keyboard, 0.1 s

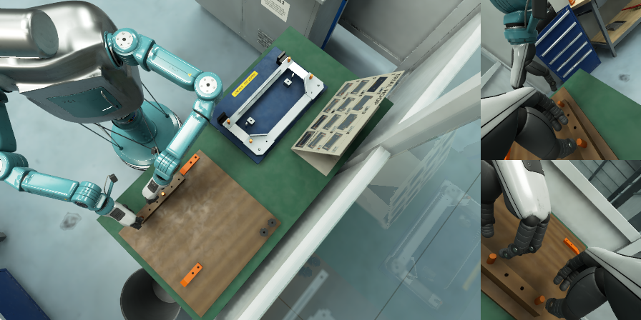R -395 1090 37, 0 100 0, 74 0 -68, 24, tips 15 27 124, 21 67 125, 4 66 126. L -314 1089 131, 0 100 0, 67 0 74, 25, tips 15 -27 124, 21 -67 125, 4 -67 125. Base. Camera 1201, 0 97 23, 100 0 0

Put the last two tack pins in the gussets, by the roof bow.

R> d1 f6 L> f6 x1
